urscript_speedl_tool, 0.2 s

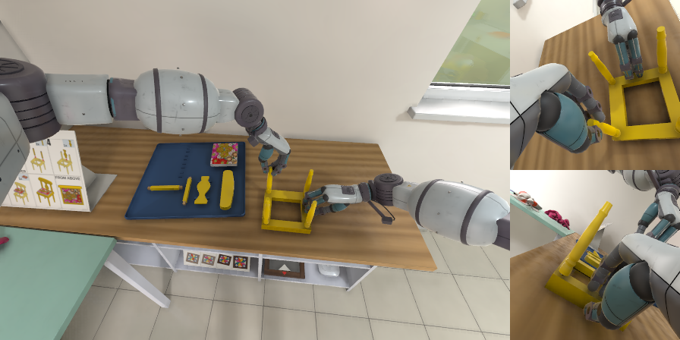R 208 650 429, -56 82 6, -82 -57 7, 18, tips 21 38 153, 30 77 154, 6 77 154. L 49 530 515, -18 98 -4, -94 -18 -27, 0, tips 19 -49 152, 34 -74 155, 8 -63 153. Base. Head 6 46. Camera 685, 0 72 70, 100 0 0

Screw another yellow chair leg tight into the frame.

speedl(in_tool([0.000, 0.000, 0.000, 0.00, 0.00, 0.00]), a=5) # right
rq_move(223) # right
set_thumb([0.000, 0.000, 0.000]) # right
set_index([0.000, 0.000, 0.000]) # right
set_middle([0.000, 0.000, 0.000]) # right
speedl(in_tool([0.000, -0.002, -0.006, 0.00, -0.26, 1.37]), a=5) # left
rq_move(254) # left
set_thumb([0.000, 0.000, 0.000]) # left
set_index([0.000, 0.000, 0.000]) # left
set_middle([0.000, 0.000, 0.000]) # left
set_base([0.000, 0.000, 0.00])
set_head([0.00, 0.00])
